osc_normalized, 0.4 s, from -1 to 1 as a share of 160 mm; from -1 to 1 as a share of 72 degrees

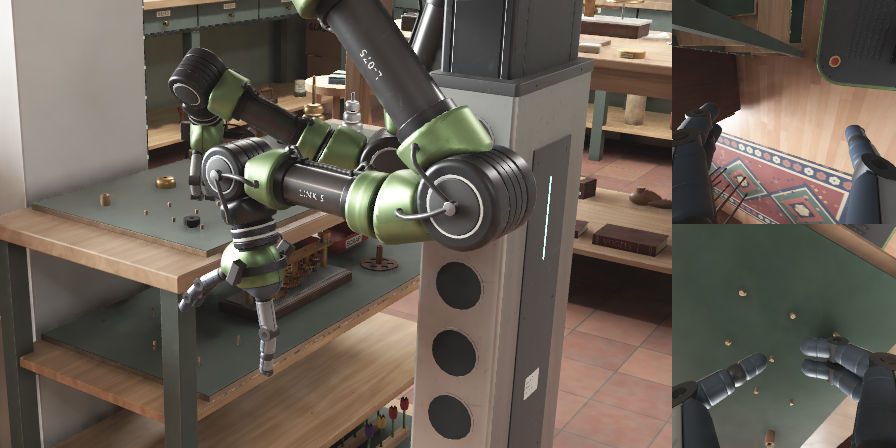R 485 -107 51, 0 -1 -100, -49 87 -1, 31, tips 0 -25 130, 12 23 131, -12 24 131. L 175 216 -8, 39 -2 -92, -92 5 -39, 126, tips 0 75 145, 12 -74 147, -12 -74 147. Base. Camera -634 1198 565, 52 -80 -31, -83 -55 3

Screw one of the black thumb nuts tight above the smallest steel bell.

[-0.028, 0.200, -0.029, 0.000, 0.000, 0.000, 0.51, 0.000, 0.000, 0.000, 0.000, 0.000, 0.000, 0.000, 0.000, 0.000, 0.000, 0.002, -0.001, 0.000, 0.000, 0.000, -1.00, 0.000, 0.000, 0.000, 0.000, 0.000, 0.000, 0.000, 0.000, 0.000, 0.000, 0.000, 0.000]
